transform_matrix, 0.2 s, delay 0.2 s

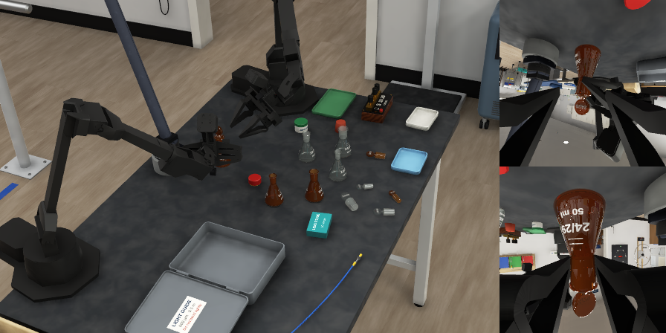R 167 34 121, -46 84 -28, -87 -49 -3, 24. L 191 82 146, -40 -79 -47, 90 -44 -3, 55. Camera 1283 -1150 1204, -53 62 -58, 79 61 -7
right matrix: 0.162 -0.873 -0.460 0.167 -0.228 -0.486 0.844 0.034 -0.960 -0.032 -0.278 0.121; gripper: 0.024
left matrix: 0.186 0.897 -0.401 0.191 0.435 -0.441 -0.785 0.082 -0.881 -0.028 -0.472 0.146; gripper: 0.055

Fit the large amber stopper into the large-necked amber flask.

right matrix: 0.159 -0.869 -0.468 0.165 -0.228 -0.494 0.839 0.033 -0.961 -0.026 -0.277 0.078; gripper: 0.014
left matrix: 0.221 0.889 -0.401 0.192 0.445 -0.458 -0.770 0.076 -0.868 -0.009 -0.497 0.116
